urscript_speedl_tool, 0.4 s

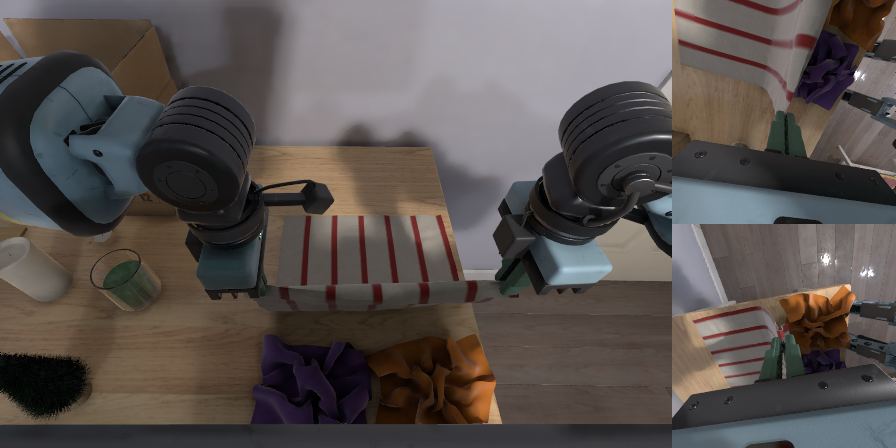R 215 364 199, 1 100 0, 4 0 -100, 7. L -98 366 196, 1 100 0, 4 0 -100, 2. Base. Head 0 51. Camera 1344, 0 78 62, 100 0 0

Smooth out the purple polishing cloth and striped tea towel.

speedl(in_tool([0.001, -0.086, 0.029, 0.00, 0.00, 0.00]), a=5) # right
rq_move(242) # right
speedl(in_tool([0.003, -0.093, 0.031, 0.00, 0.00, 0.00]), a=5) # left
rq_move(255) # left
set_base([0.000, 0.000, 0.000])
set_head([0.00, 0.00])
